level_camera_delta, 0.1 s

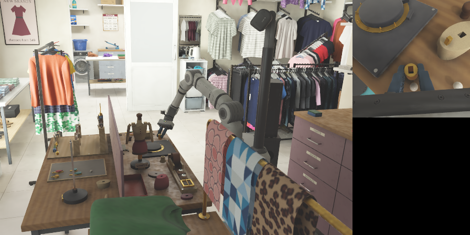R -101 761 2063, -39 71 -59, -83 0 56, 23. Base. Camera 786, 1 29 96, 100 -2 0

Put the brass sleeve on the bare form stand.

R500495500500500500477
